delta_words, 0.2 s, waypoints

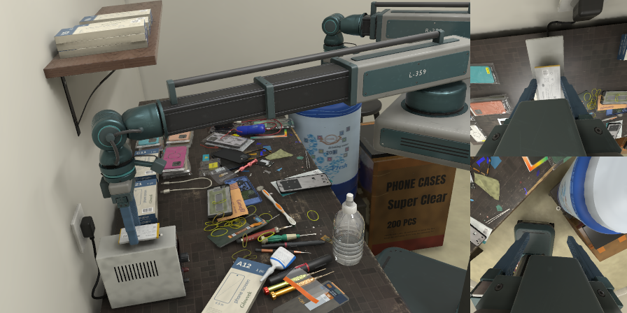R 305 550 1468, 0 100 0, 60 0 80, 80. L -269 551 733, 0 100 -1, -13 1 99, 49. Camera 735, -4 47 88, 100 9 0

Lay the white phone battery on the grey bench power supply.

R right 0 tipaway 0 L left 3 near 1 tipaway 0 close 4
